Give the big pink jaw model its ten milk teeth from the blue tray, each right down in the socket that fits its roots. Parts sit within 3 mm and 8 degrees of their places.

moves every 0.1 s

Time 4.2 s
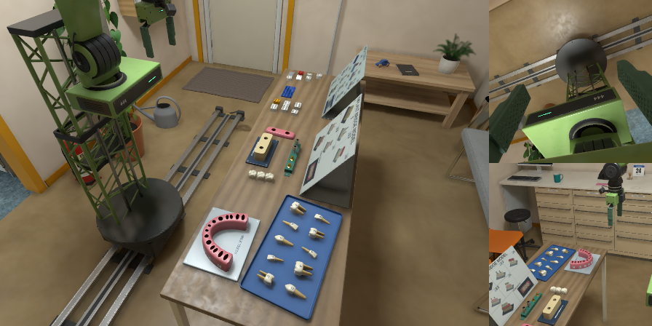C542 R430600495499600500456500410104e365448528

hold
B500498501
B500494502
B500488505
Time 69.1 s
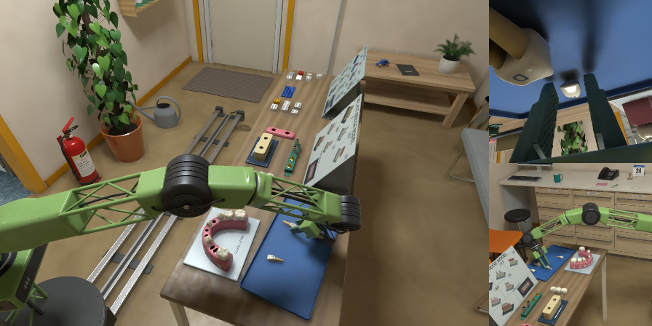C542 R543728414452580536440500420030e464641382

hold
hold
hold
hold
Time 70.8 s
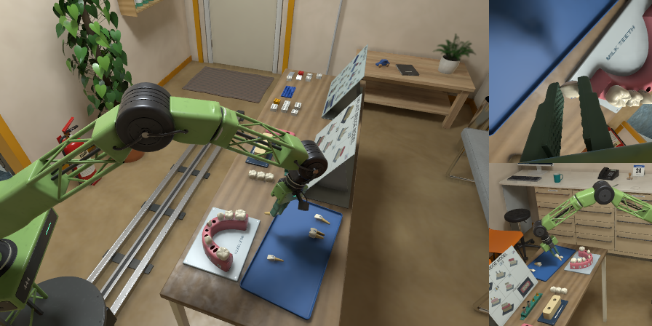C542 R524707409465593489426465443018e441596398

R469483494473502487500
R469483495476500485500
R469484496479498484500
R469485497481497483500
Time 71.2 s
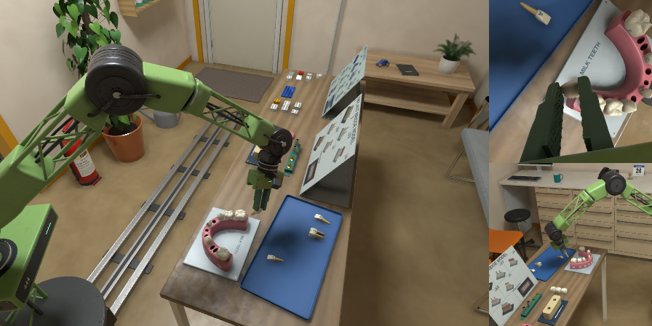C542 R509699406486587453416465458018e426579408

R469488498484495483500
R469488499487493482500
R469490500490492482500
R468492501493491483500
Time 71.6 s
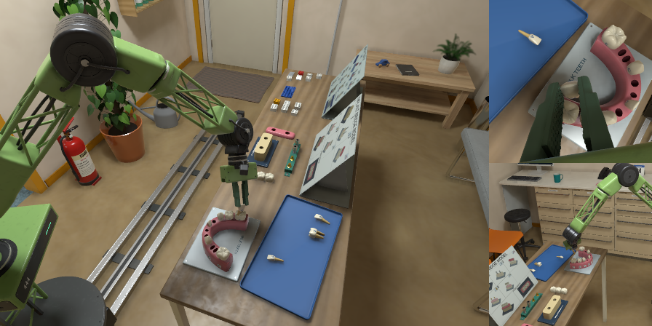C542 R498695406510578438413477457018e410565414

R468496502496490484500
R467499503499489486500
R466507504502488488500
R467514504504489491500
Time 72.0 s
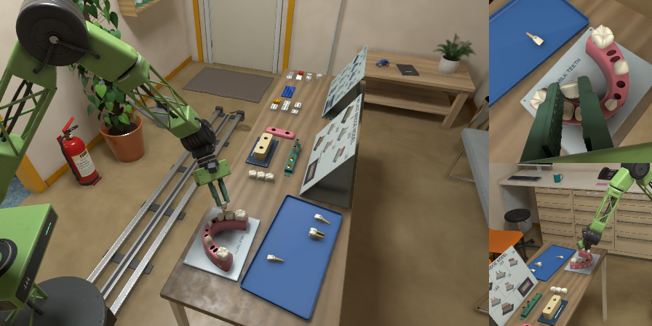C542 R482694407539570440418497443018e397555416

R475521504504492496500
R485525502502496500500
R493518500501498502500
hold
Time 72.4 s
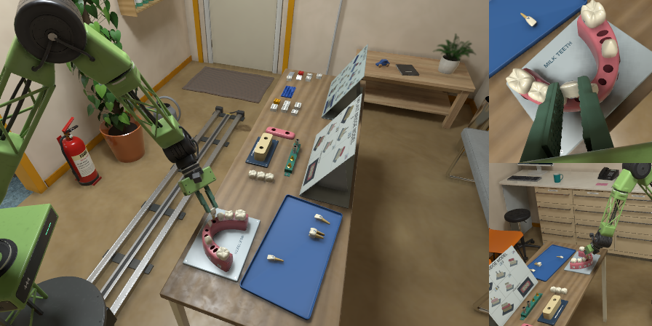C542 R474703408546570446423501436018e396556417

hold
hold
R501503501500501500500
R501506501
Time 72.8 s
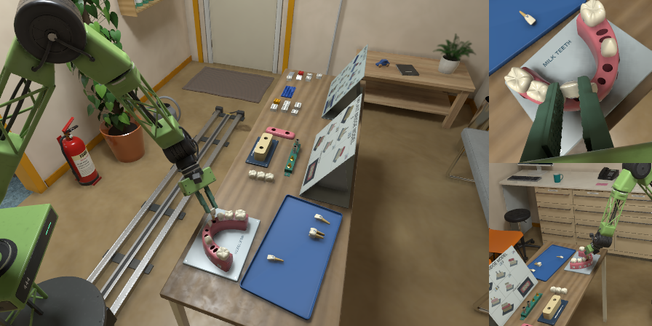C542 R474703408546571446423501436018e397556417

R501510501
R500512500
R500514500
R500514500
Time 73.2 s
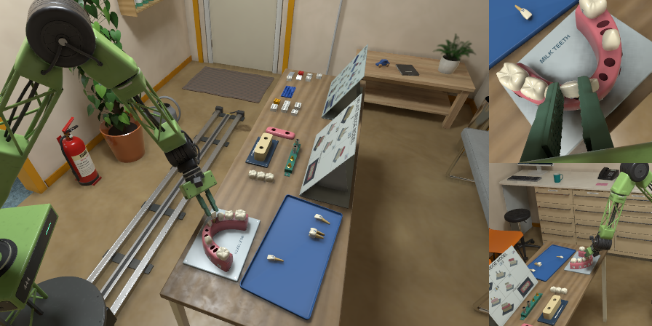C542 R475708408545571446423501436018e400559419

R500510500
R500506500
hold
hold
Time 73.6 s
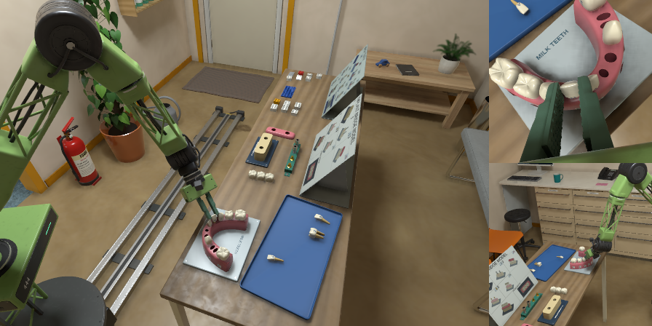C542 R475711408545571446423501436018e402561420

hold
R500500500500500499510
R500500500500500499505
R500500500500500500500
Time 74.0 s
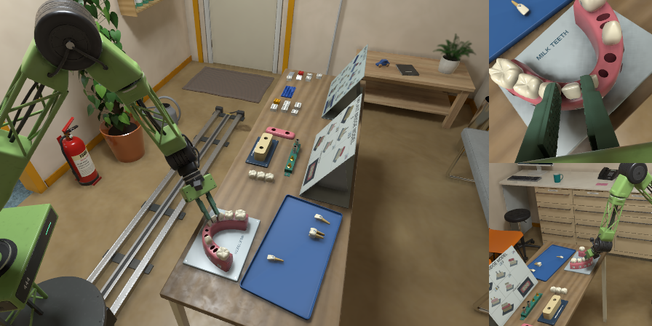C542 R474711408546570446423502436023e402561420

R501501500
hold
hold
R501489500500500499500
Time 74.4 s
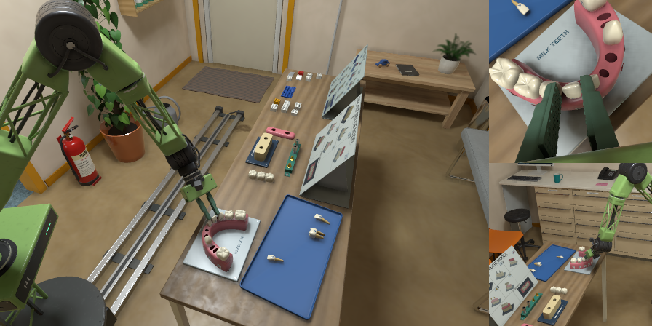C542 R475711408546571446423502436023e402561420

R503478500500498499500
R512472500496489502500
R523476500491480508500
R530483499486474513500
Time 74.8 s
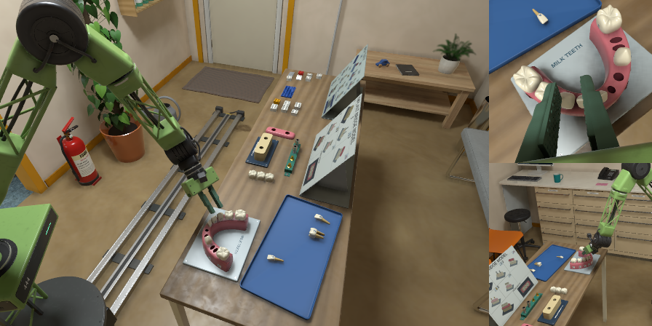C542 R480701408551570449433494426023e397556416

R532490499483471515500
R534499499481470516500
R534501499480470516521
R533503499480469516500
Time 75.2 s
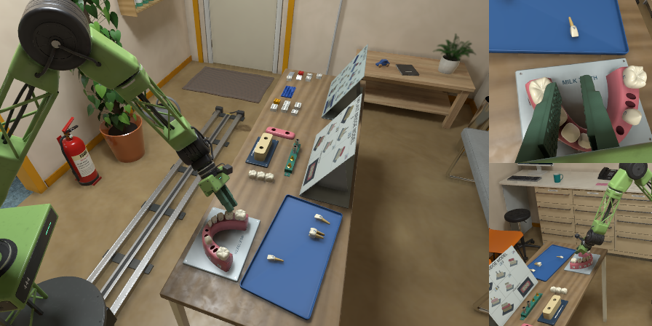C542 R494699407556569453475460412023e402558413

R533504499479469516500
R534506498478469516500
R533508499478469516500
R532507499478469515500
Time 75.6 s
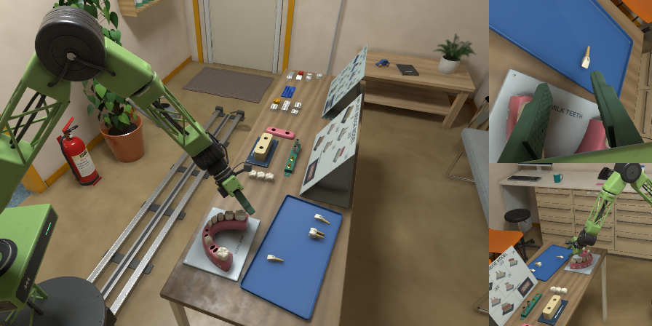C542 R506701407559569457520437425044e409563410

R533508499477469514500
R534509499476469514500
R533509499476469514500
R533510499476469514500
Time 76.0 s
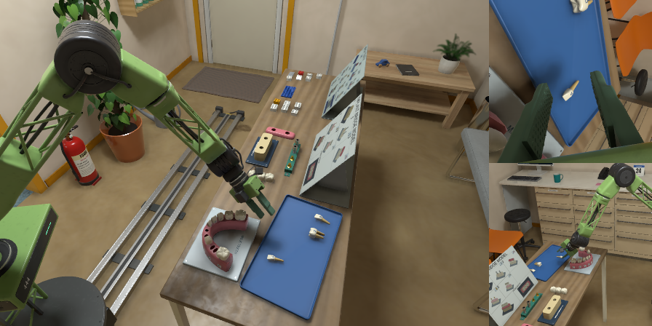C542 R522706407563568462564427475044e417570409

R533510499476469513500
R533511499475469512500
R533512498474470512500
R533512498474470512500
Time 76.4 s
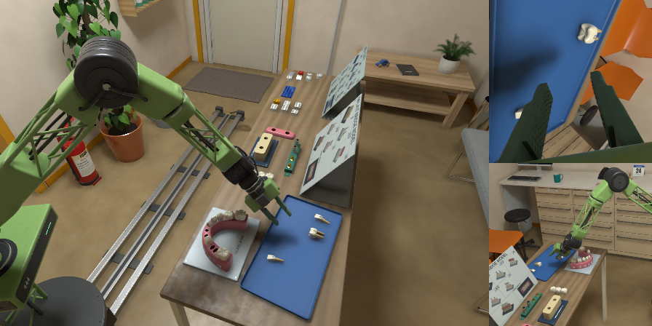C542 R534710406566567466575439525044e425578407

R533512499474469511500
R533511499474469510500
R532512499474470510500
R530512499475472509500
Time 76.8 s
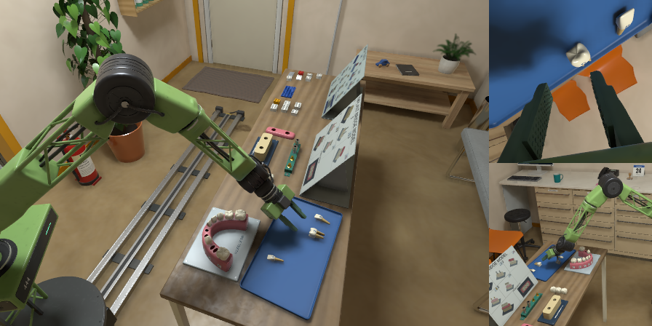C542 R549715406569566470560471575044e433587405

R525510499479477507500
R519508500484483505500
R510503500491491502500
hold
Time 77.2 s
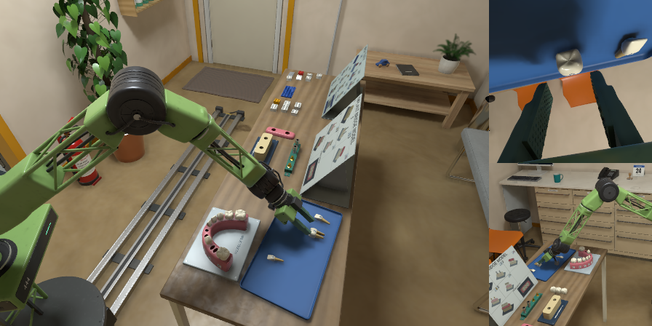C542 R558719405571565473535501594044e437593404

hold
hold
R500504501501502500500
R501509502501504500500
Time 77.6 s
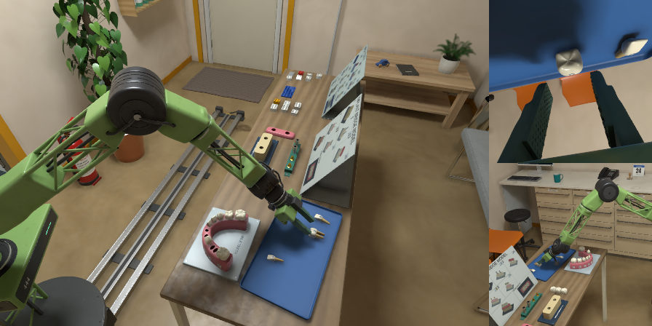C542 R558719405571564473536500593044e438593404

R502513502
R503513501
R503513499
R502514499
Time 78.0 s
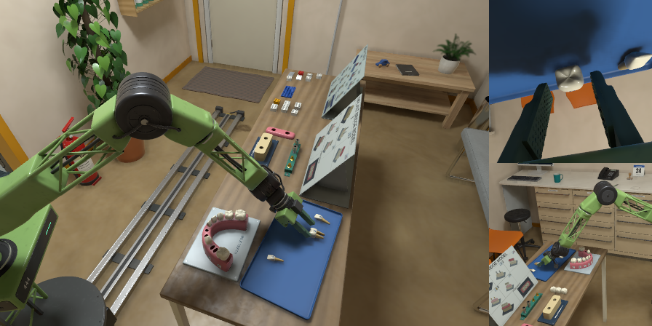C542 R560725406571565471538500592044e440597405

R501509499
R501504500
hold
hold
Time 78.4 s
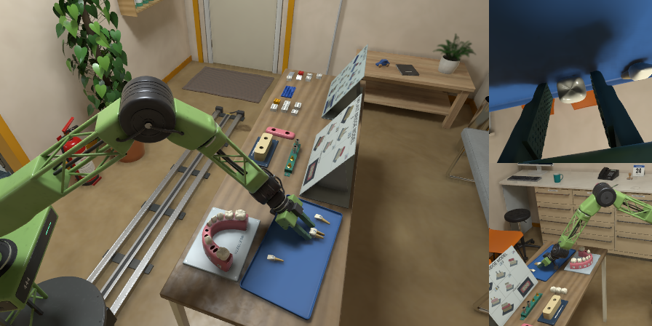C542 R560727406571564471538500592044e442599405

R500499500500501500460
R500500500500501500460
R500500500500500500460
R500500500500500500468
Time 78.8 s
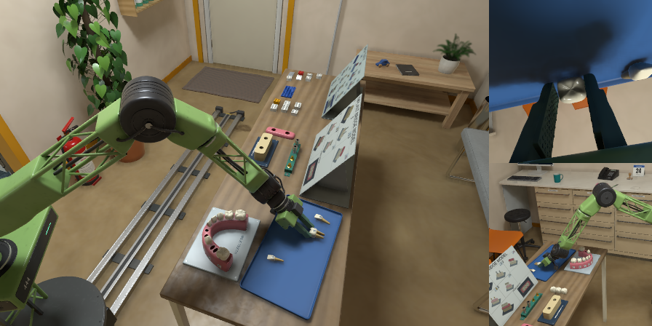C542 R560727406571564471539500592030e442599405

hold
R500500500
hold
hold
hold
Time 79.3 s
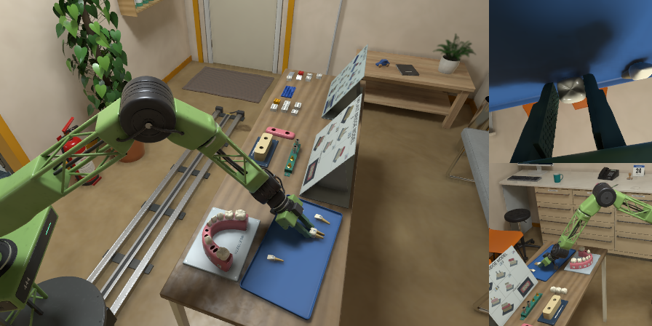C542 R560727406570565471539500592029e442599405

R498490499502500499500
R493480498505502499500
R480474495513506500500
R467476492522511502500
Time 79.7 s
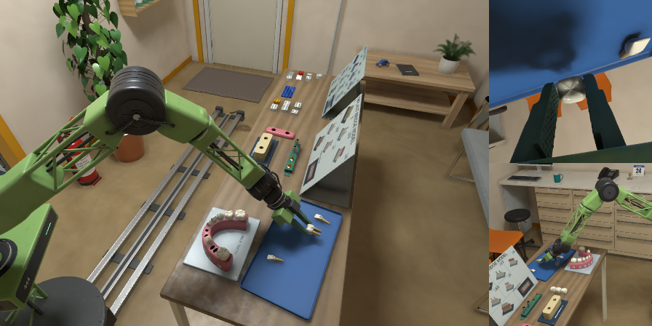C542 R554720404569568475544487589029e437592403

R455475488529515504500
R448475486534518505500
R444477486536521506500
R442479485537523508500
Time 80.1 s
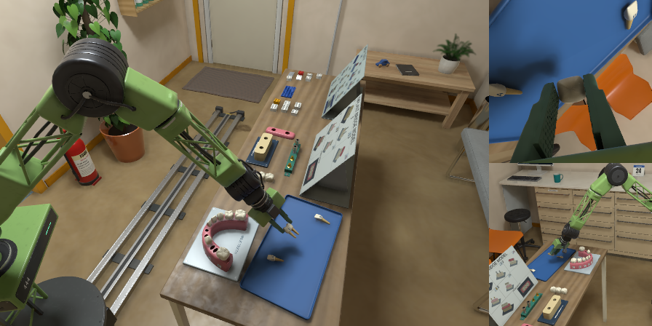C542 R533709399560580493567454558029e423572392

R441480486537524509500
R440480486537525508500
R440482486538527509500
R440484485538528510500
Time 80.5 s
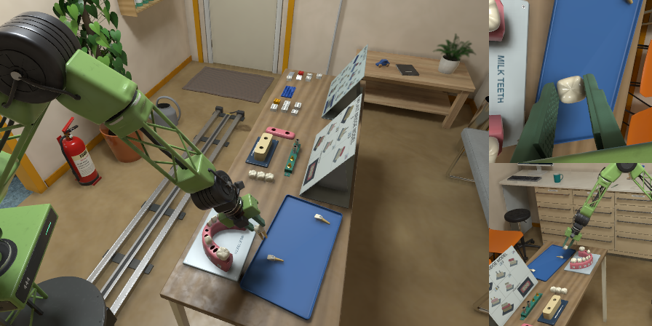C542 R512701393553584514584446508029e408556378

R439488485538529512500
R440490485538529512500
R444499486536528514500
R450507487532526515500
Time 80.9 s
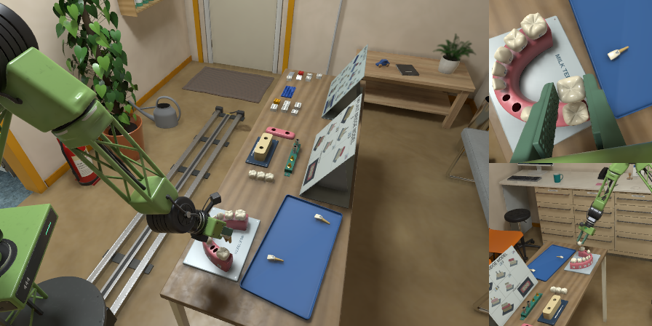C542 R485697386549578539579478443029e397548366

R465517491523519513500
R480523495514511510500
R492518498
R497507499502501502500
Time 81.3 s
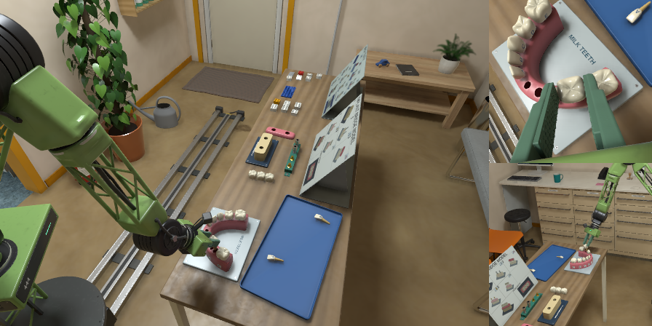C542 R477704384546576546572498430029e400550360

hold
R500500500
hold
R500502501
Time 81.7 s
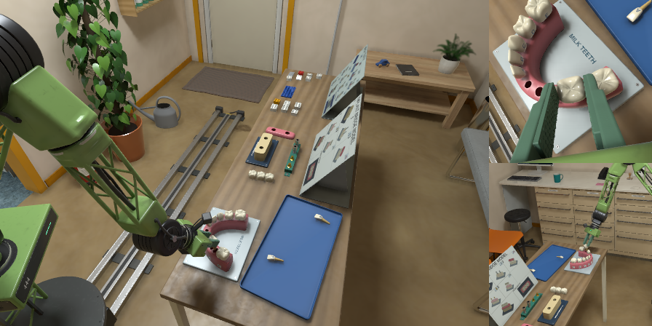C542 R477704384546576546572499430029e400550360

R500506501499501501500
R501507501
R500507500
R500508499
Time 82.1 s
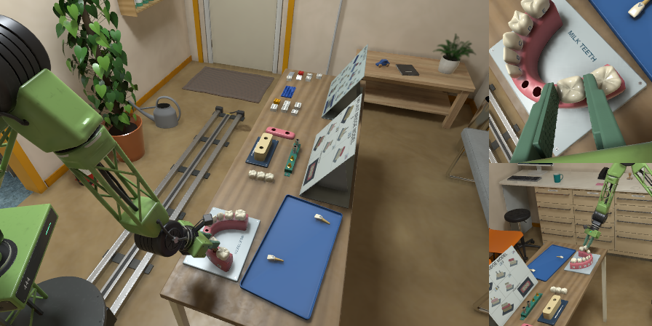C542 R477707384546577545571499430029e402552360

R500507500
R500506500
R500505500
hold
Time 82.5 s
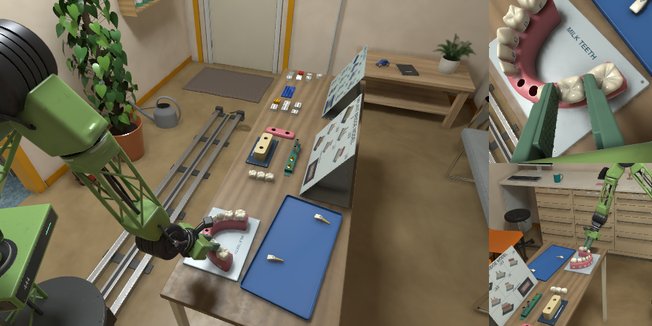C542 R477710384546577545571499430029e404553360

hold
hold
R500500500500500500510
R500500500500500500505
hold
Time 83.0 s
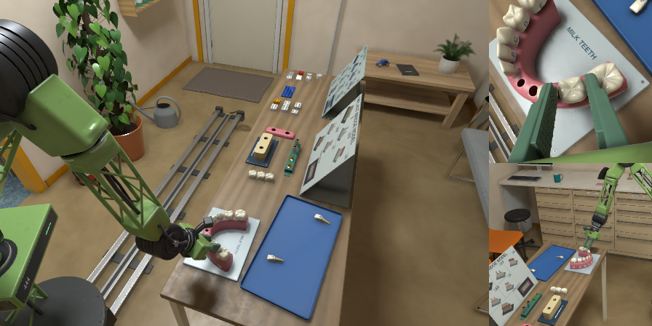C542 R477710385546577545571499430034e405554360

hold
R501494500501501499500
R502483500502503498500
R506477500506512501500
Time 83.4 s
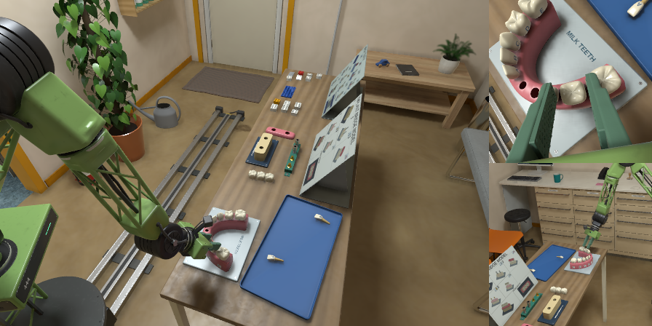C542 R478706384548576545570499428034e402552360

R513480500512525505500
R519487500519535509500
R521493499523541511500
R522499498525543512500
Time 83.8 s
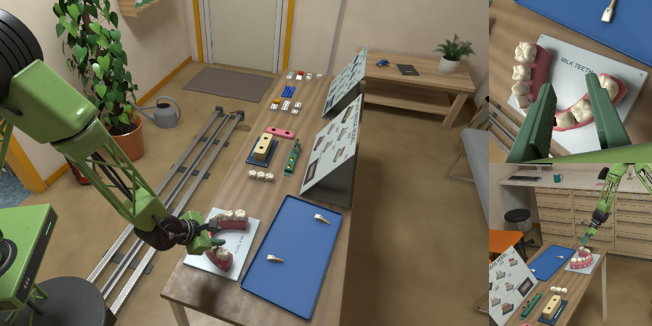C542 R483700384557572539537521409034e399549363

R521502499527543511500
R521504498528543510493
R521505498528542510500
R521507499528542509500
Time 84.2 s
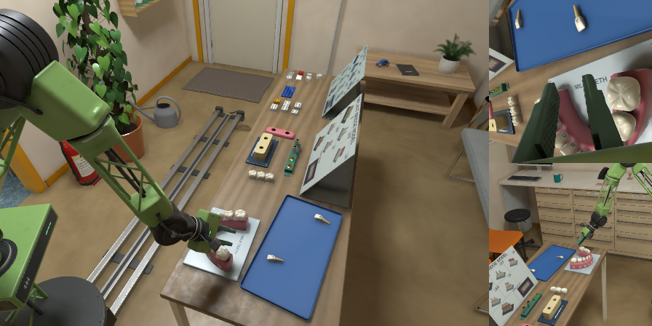C542 R493702384567569527466560428027e403552367

R521508498529542508500
R521509498530542506500
R520509498530542505500
R519511498530541504500
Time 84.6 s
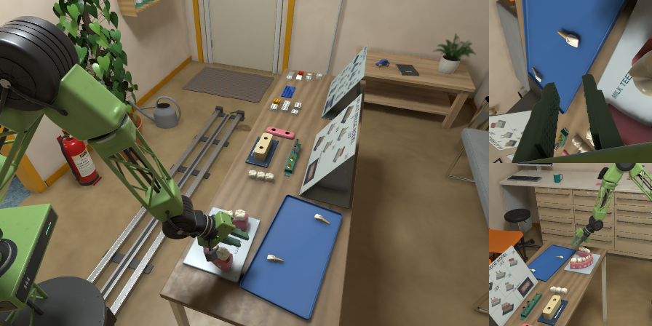C542 R502705383572568513432573492027e409557373

R519512499530541503500
R520512498531542502500
R519513498531542501500
R519514498531541500500
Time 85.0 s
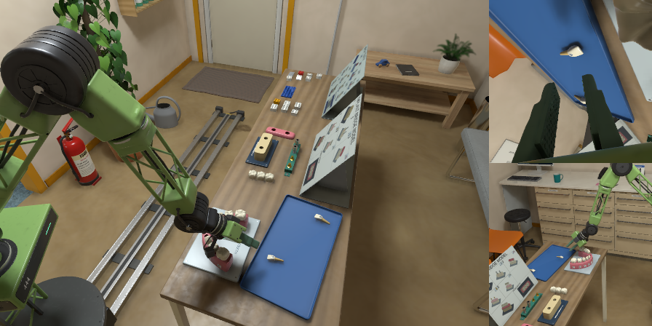C542 R510710382573568501443561555027e415563379

R518515499531541498500
R518516499530540497500
R517516499528539497500
R514517498525534497500
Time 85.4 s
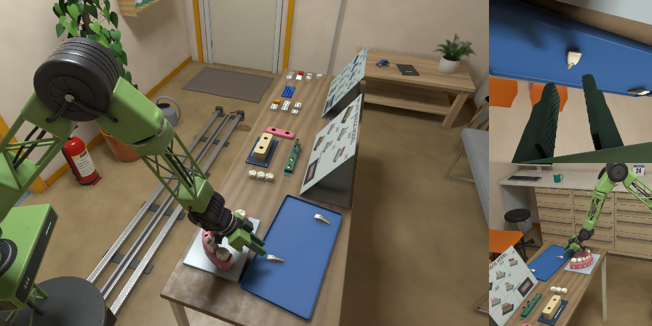C542 R517716382571569489491525596027e422570384

R511516499519527497500
R507512500512517498500
R503506500505507499500
R500501500501502500500
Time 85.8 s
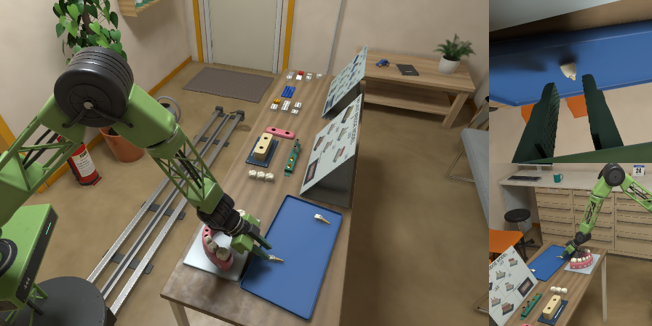C542 R522722382568571482526500597027e426574386

R500500500
hold
hold
R502505500
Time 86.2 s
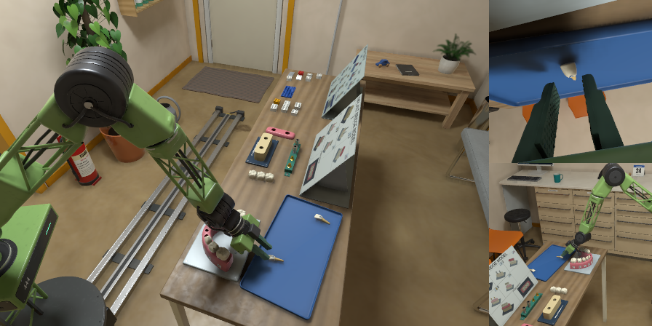C542 R522722382568571481526500596027e426574386

R505510500
R506514499
R504512499
R502508499
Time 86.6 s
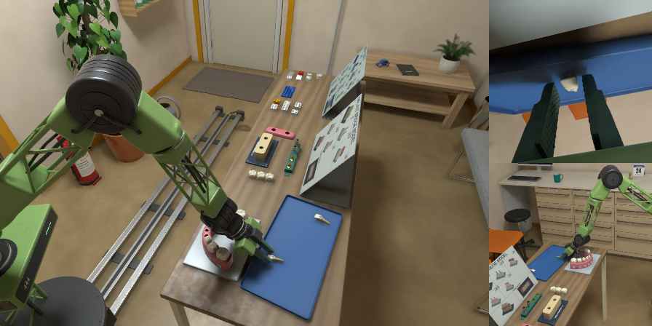C542 R524728381568571481526500596027e430578386

R501504500
R500501500
R500501500500499500473
hold
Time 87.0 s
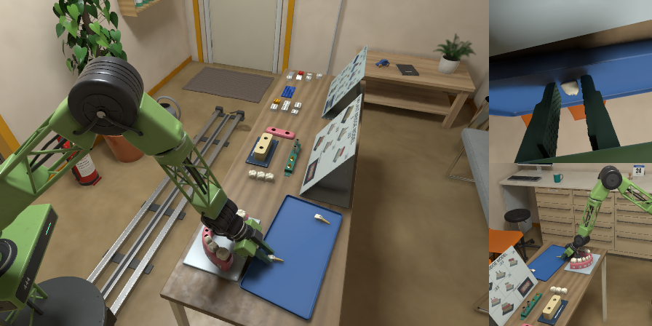C542 R524728381568571482525500597019e430579386

hold
hold
hold
hold
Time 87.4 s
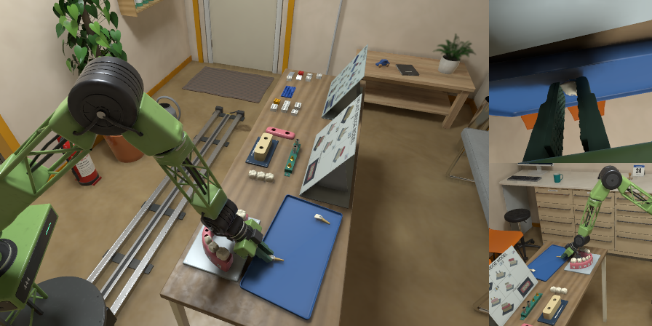C542 R524728381568571482525500597015e430579386

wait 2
R498490501499499499500
R496480502496495499500
R489476504487486501500
R482480506478478504500
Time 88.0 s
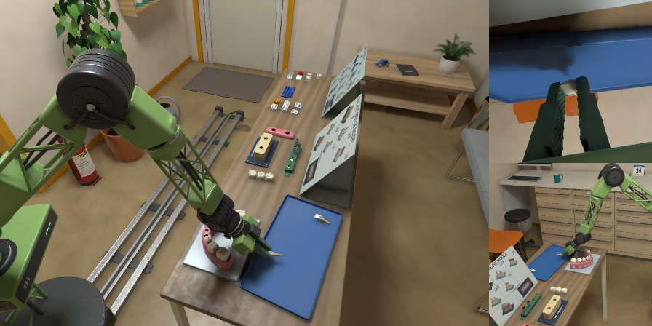C542 R522722382570569483516509598015e426574386

R477482509473473506500
R475483509471470507500
R474485508470469507500
R474485509469469507500
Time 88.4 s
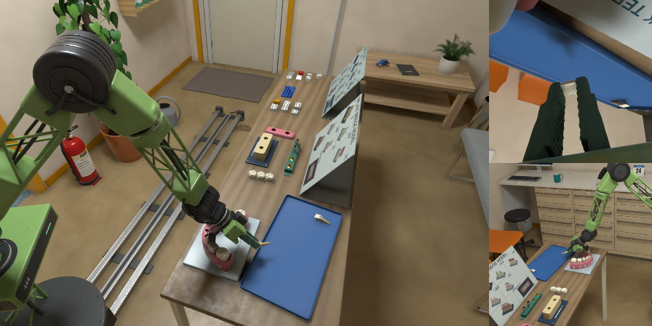C542 R513715385571568484479543588015e418566388

R475486510469469507500
R475487510470469507500
R474488508470469507500
R474489509469469506500
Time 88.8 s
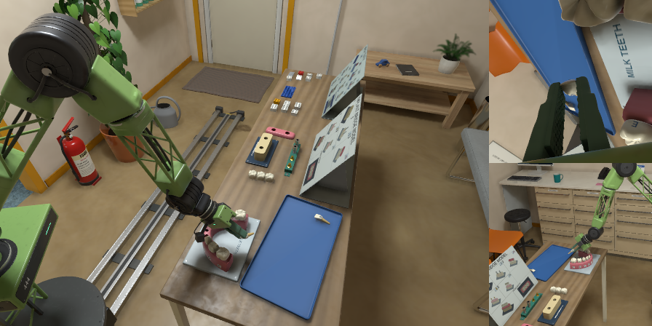C542 R500709389572568486439571535015e410559390

R474489510469469505500
R475490510469469506500
R474490509469469506500
R475492509469469505500
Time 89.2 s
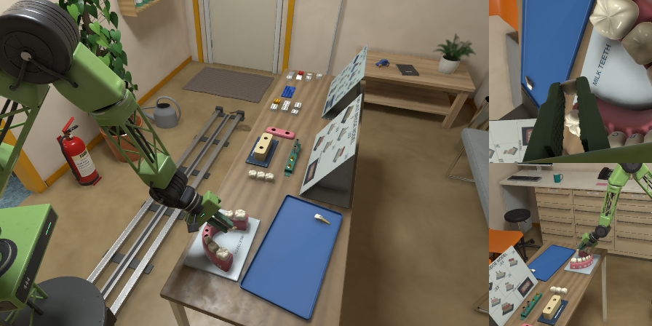C542 R490705393572568488431569478015e402553392

R474492509469469505500
R474494509469469505500
R474495509469469505500
R476498509470469505500
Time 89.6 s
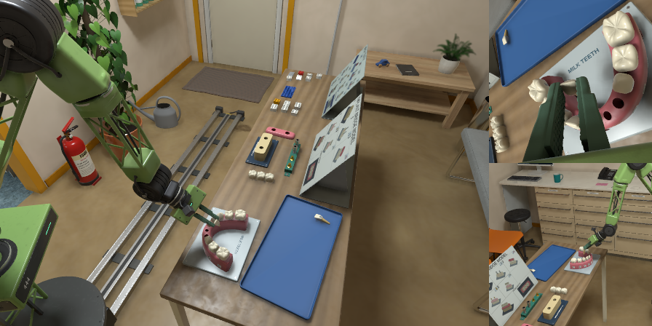C542 R479702397573568490451542424015e396549394

R477503509473472505500
R482509507478478505500
R488511505485485504500
R495507502
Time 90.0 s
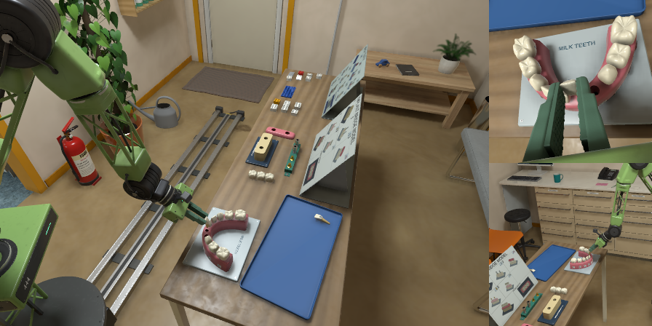C542 R470704400572569493485505401015e394549396

R498502500498498501500
hold
hold
R501503500
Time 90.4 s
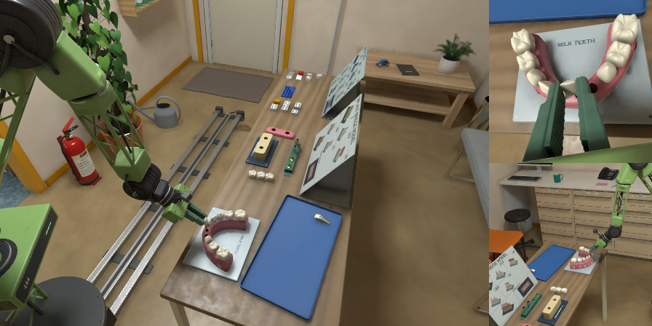C542 R470705400571570493486503401015e395549396

R501506500
R501510500
R500511500
R500512500
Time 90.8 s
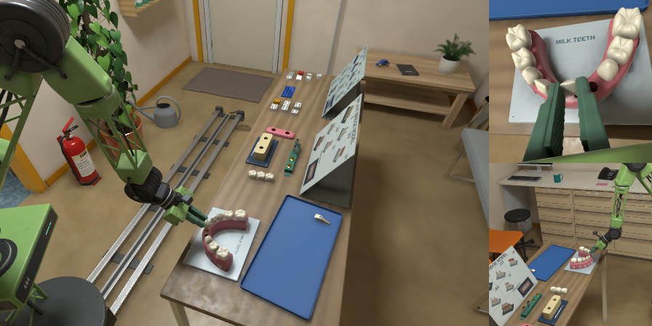C542 R470708400571570493486503401015e398551397

R499512500
R500509500
R500505500
R500502500
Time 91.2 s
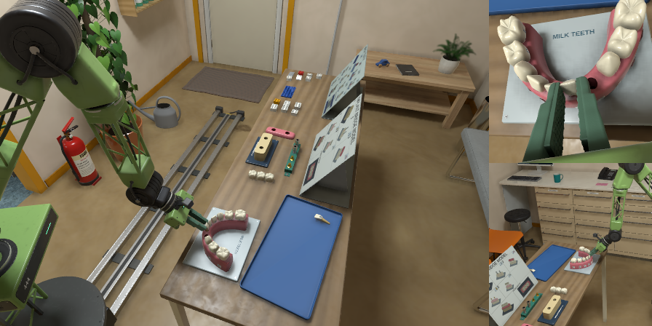C542 R470712400571570493486503401015e402554398

hold
hold
hold
R500500500500500500510
R500500500500500500506
